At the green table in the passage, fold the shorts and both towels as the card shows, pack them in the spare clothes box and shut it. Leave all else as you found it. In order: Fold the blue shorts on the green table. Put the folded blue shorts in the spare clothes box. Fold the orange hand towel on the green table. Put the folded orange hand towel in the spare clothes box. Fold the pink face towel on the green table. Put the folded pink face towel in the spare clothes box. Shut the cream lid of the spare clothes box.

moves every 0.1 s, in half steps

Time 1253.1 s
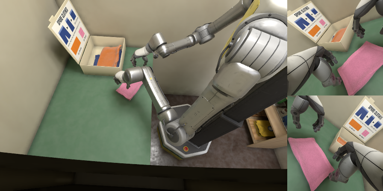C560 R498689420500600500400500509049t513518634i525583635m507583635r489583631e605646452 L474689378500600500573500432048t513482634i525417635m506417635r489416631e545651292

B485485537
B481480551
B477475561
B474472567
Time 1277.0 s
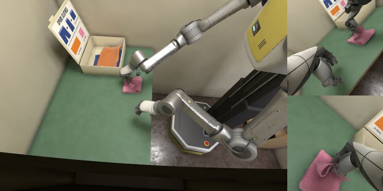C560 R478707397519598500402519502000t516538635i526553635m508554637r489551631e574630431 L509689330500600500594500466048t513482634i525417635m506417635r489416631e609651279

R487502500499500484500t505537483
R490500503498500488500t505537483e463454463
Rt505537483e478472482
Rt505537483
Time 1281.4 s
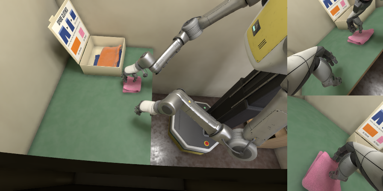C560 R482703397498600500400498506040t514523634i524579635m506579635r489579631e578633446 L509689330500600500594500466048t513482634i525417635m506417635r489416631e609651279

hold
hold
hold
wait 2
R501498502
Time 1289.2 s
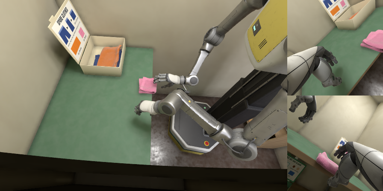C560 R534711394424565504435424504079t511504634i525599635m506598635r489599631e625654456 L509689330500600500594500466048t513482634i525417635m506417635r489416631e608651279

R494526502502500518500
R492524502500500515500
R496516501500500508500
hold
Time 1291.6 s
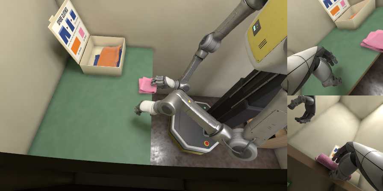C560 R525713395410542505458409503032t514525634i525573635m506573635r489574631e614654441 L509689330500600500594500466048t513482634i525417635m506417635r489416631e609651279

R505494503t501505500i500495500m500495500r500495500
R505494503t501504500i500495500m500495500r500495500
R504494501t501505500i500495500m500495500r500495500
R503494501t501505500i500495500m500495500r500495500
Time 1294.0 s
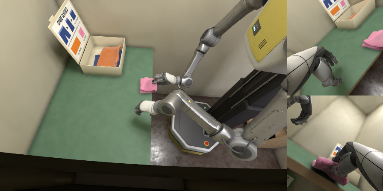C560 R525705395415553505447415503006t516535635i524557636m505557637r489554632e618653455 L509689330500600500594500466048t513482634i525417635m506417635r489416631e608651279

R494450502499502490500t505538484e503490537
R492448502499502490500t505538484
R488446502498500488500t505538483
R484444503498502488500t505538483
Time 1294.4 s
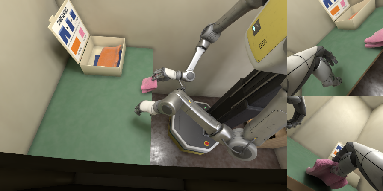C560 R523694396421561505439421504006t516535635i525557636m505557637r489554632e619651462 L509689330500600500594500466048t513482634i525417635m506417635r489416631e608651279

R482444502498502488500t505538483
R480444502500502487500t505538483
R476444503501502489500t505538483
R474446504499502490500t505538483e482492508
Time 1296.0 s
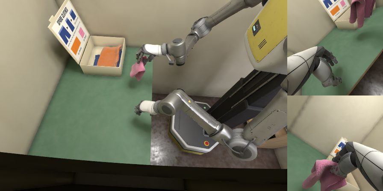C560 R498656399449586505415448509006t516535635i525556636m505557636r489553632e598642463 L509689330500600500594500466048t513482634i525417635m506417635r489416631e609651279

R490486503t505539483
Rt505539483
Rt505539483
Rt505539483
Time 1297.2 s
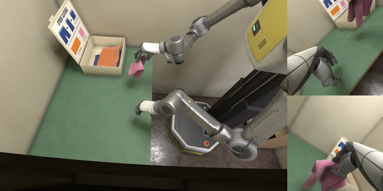C560 R496654399450586505414450510006t516535635i525556636m507557636r489553632e596641463 L509689330500600500594500466048t513482634i525417635m506417635r489416631e609651279

Rt505539483
Rt505539483
Rt505539483
Rt505539483
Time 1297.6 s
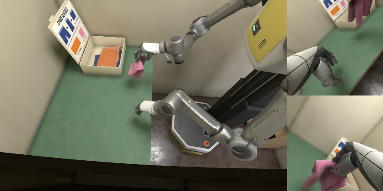C560 R496654399450586505414450510006t516535635i525556636m507557636r489553632e596641463 L509689330500600500594500466048t513482634i525417635m506417635r489416631e609651279

Rt505539483e503504495
Rt505539483e521522473
Rt505539483e540538448
Rt505539483e547542435
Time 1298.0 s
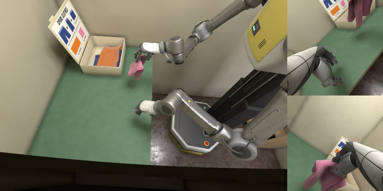C560 R496654399450587505414450510006t516535635i525556636m507557636r489553632e601646457 L509689330500600500594500466048t513482634i525417635m506417635r489416631e609651279

Rt505539483e546536431
Rt505539483e531522451
Rt505539483
Rt505539483
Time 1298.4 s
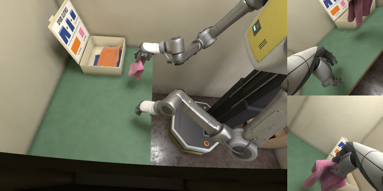C560 R496654399450586505414450509006t516535635i525556636m507557636r489553632e608651447 L509689330500600500594500466048t513482634i525417635m506417635r489416631e609651279

Rt505539483
Rt505539483
Rt505539483
Rt505539483
Rt505539483 B504501498
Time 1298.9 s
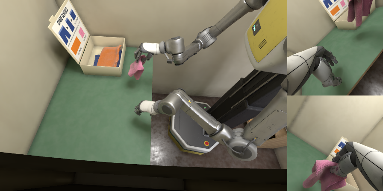C560 R496654399450586506414450510006t516535635i525556636m507557636r489553632e608651447 L509689330500600500594500466048t513482634i525417635m506417635r489416631e609651279

Rt505539483 B511504495
Rt505539483m499487494 B520507491
Rt505539483 B529510487
Rt505539483 B538512483
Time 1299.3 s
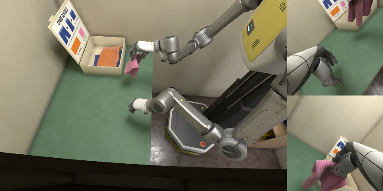C560 R487654402450586507415449512006t516534635i525556636m506557636r489553632e601651447 L498689334500600500593500463048t513482634i525417635m506417635r489416631e597651279

Rt505539483 B545514480
Rt505539483 B550516478
Rt505539483 B553517476
Rt505539483 B555518475
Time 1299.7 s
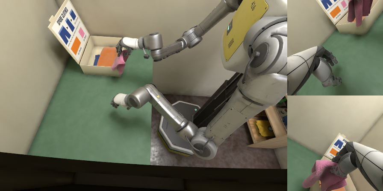C560 R466654411451586511416450518006t516534635i525556636m506557636r489553632e584651447 L472689341500600500590500457048t513482634i525417635m506417635r489416631e569651280

R504498501t505539483 B556518475
Rt505539483 B555517476
Rt505539483 B552516477
Rt505539483 B548515478
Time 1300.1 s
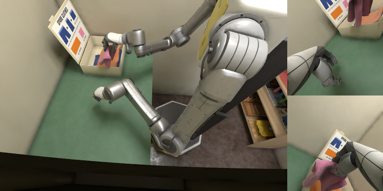C560 R447654420452586514417450523006t516534635i525556636m506557636r489553632e566651449 L448689350500600500587500451048t513482634i525417635m506417635r489416631e538651284

Rt505539483 B542514481
Rt505539483 B535512484
Rt505539483 B527509488
Rt505539483 B517506492
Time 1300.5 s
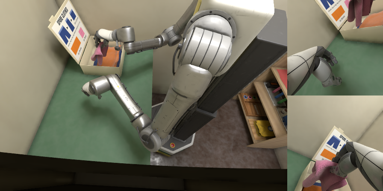C560 R433655428452586516418450528006t516534635i525556636m506557636r489553632e553651451 L431689358500600500585500447048t513482634i525417635m506417635r489416631e518651287

Rt505539483 B508503496
Rt505539483
Rt505539483
Rt505539483
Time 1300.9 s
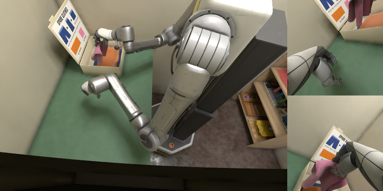C560 R433654429452586516418449528006t516534635i525556636m506557636r489553632e552651451 L430689359500600500584500446048t513482634i525417635m506417635r489416631e515651287

Rt505539483
Rt505539483
Rt505539483
Rt505539483
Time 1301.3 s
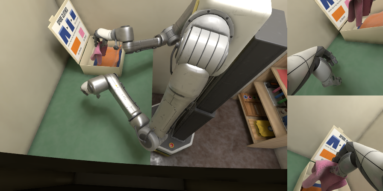C560 R432654429452586516418450528006t516534635i525556636m506557636r489553632e551651451 L429689359500600500584500446048t513482634i525417635m506417635r489416631e515651288

Rt505539483
Rt505539483
Rt505539483
Rt505539483
Rt505539483
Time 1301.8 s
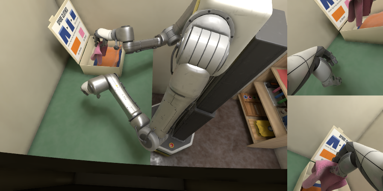C560 R432654429452586516418450528006t516534635i525556636m506557636r489553632e552651451 L429689359500600500584500446048t513482634i525417635m506417635r489416631e515651288

R498498507t505539483e494494514
R491498518501498502500t505539483e489488531
R484500528t505539483e489488533
R481502533501496502500t505539483
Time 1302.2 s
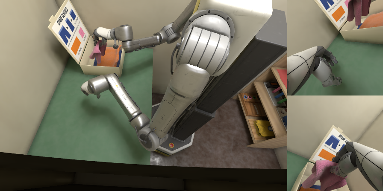C560 R429654432452586516419449527006t516534635i525556636m506557636r489553632e550649456 L429689359500600500584500446048t513482634i525417635m506417635r489416631e515651288

R480504531501496504500t505539483
R480504531499496504500t505539483
R482508529499496504500t505539483
R482510524501496504500t505539483
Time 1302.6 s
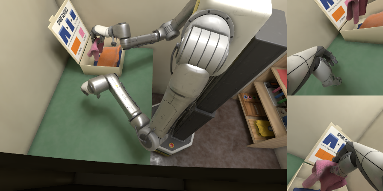C560 R424656439449585515419447524006t516535635i525556636m506557637r489553632e549647460 L429689359500600500584500446048t513482634i525417635m506417635r489416631e515651288

R482514524501496504500t505539483
R484520522501496504500t505539483
R487526519501496504500t505539483
R488530516501496504500t505539483
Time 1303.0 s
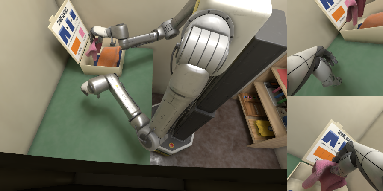C560 R420660443447583514420445522006t516535635i525556636m506557637r489553632e549647462 L429689359500600500584500446048t513482634i525417635m506417635r489416631e515651288

R490534514501496504500t505539483e498498501
R491536511499498504500t505539483i495478490e499500496
R493536511499498504500t505539483
R494536506t505539483
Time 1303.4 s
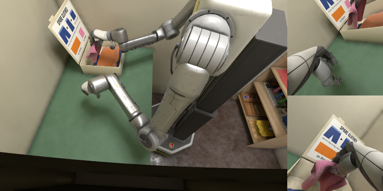C560 R417669446444582514421442519006t516535635i525556636m506557637r489553632e549647461 L429689359500600500584500446048t513482634i525417635m506417635r489416631e515651288

R497526503501498502500t505539483
R500510500t505539483
R502500499t505539483
Rt505539483
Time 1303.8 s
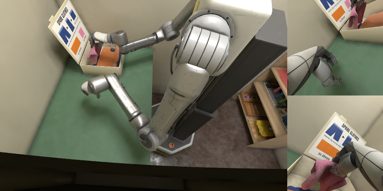C560 R416673446443581513421441519006t516535635i525556636m506557637r489553632e549648459 L429689359500600500584500446048t513482634i525417635m506417635r489416631e515651288

Rt505539483
Rt505539483
Rt505539483
Rt505539483
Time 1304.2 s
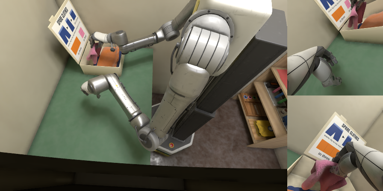C560 R416673447443581513421441519006t516535635i525556636m506557637r489553632e549648459 L429689359500600500584500446048t513482634i525417635m506417635r489416631e515651288

Rt505539483
Rt505539483
Rt505539483
Rt505539483
Rt505539483
R504504501t505539483
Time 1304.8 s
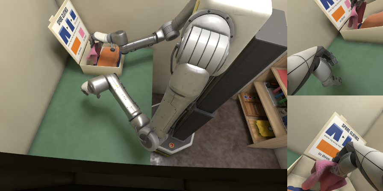C560 R416673446443581513421441519006t516535635i525556636m506557637r489553632e549648459 L429689359500600500584500446048t513482634i525417635m506417635r489416631e515651288

R506512500t505539483
R509518501499500498500t505539483
R511518501t505539483
R513518500499500498500t505539483
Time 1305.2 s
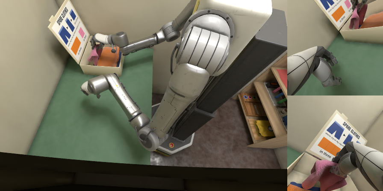C560 R418676447444582513421442519006t516535635i525556636m506557637r489553632e551648458 L429689359500600500584500446048t513482634i525417635m506417635r489416631e515651288

R515516500t505539483
R516514499499500496500t505539483
R521512500498500494500t505539483
R525512499500498494500t505539483
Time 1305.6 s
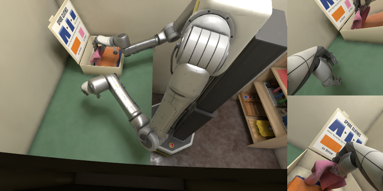C560 R421680446446583512419445519006t516534635i525556636m506557637r489553632e553649458 L429689359500600500584500446048t513482634i525417635m506417635r489416631e515651288

R527512498500498494500t505539483e512500513
R527510498498500494500t505539483e510498513
R525508499498500492500t505539483
R522508497498500492500t505540483
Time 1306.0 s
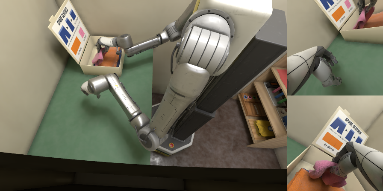C560 R426683446450586511416449519006t516534635i525556636m506557637r489553632e557649461 L429689359500600500584500446048t513482634i525417635m506417635r489416631e515651288

R520508498498500494500t505540483
R518508498498500494500t505540483
R518506498498500494500t505540483
R513502500501500496500t505540483
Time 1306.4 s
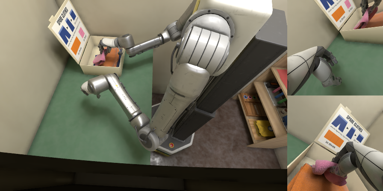C560 R430685445453588510414452520006t516534636i525555636m506557637r489553632e559650462 L429689359500600500584500446048t513482634i525417635m506417635r489416631e515651288

R506500500t505540483
Rt505540483
Rt505540483
Rt505540483
Rt505540483
R504500501t505540483
R510504499499500496500t505540483
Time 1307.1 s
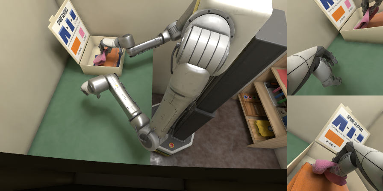C560 R431685445454588511414453520006t516534636i525555636m506557637r489553632e559650462 L429689359500600500584500446048t513482634i525417635m506417635r489416631e515651288

R516508499498500494500t505540483
R518510498498500494500t505540483
R520512498498500492500t505540483
R520514498498500492500t505540483
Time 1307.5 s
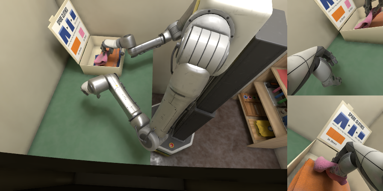C560 R435688445459591509412458520006t516534636i525555636m506556636r489553632e561650463 L429689359500600500584500446048t513482634i525417635m506417635r489416631e515651288

R519516500498500492500t505540483
R516516499499500490500t505540483
R516518499499500490500t505540483
R514518498498500492500t505540483
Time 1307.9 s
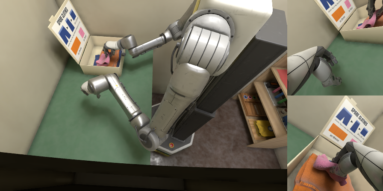C560 R438692445465593508409464521006t516534636i525555636m506556636r489553632e562650464 L429689359500600500584500446048t513482634i525417635m506417635r489416631e515651288

R514518498498500492500t505540483
R512516498498500492500t505540483
R508512500498500494500t505541483
R504506501499500496500t505541483
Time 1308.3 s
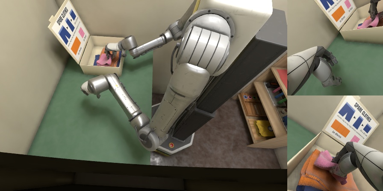C560 R440696444469595507408469522006t516534636i525555636m506556636r489553632e563650464 L429689359500600500584500446048t513482634i525417635m506417635r489416631e515651288

Rt505541483
Rt505541482
Rt505541482
R504498499t505541482
R506502500499500496500t505541482e493494511
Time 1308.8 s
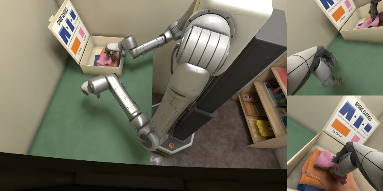C560 R441697444470595507407470522006t516534636i525555636m506556636r489553632e562650464 L429689359500600500584500446048t513482634i525417635m506417635r489416631e515651288

R508506500500500492500t505541482
R508508500499500490500t505541482
R508508500497500490500t505541482
R511508501497500490500t505541482
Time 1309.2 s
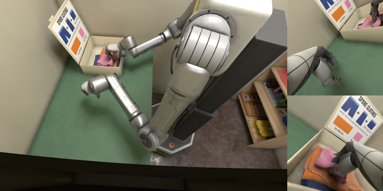C560 R443699444477597505405476522006t516534636i525555636m506556636r489553632e561649466 L429689359500600500584500446048t513482634i525417635m506417635r489416631e515651288

R508506500498500492500t505541482
Rt505541482
Rt505541482
R503498501499500498500t505541482
Rt505541482
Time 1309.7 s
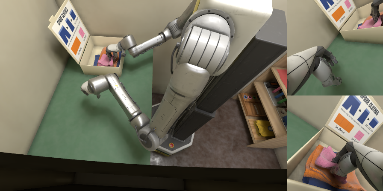C560 R443700444480598505405479522006t516534636i525555636m506556636r489553632e560648467 L429689359500600500584500446048t513482634i525417635m506417635r489416631e515651288

Rt505541482
Rt505541483
Rt504533487i497486493m500493495r500503500
Rt501513495i500503499m500506499r500511501
Rt499496498i500516500m500513499r500524502
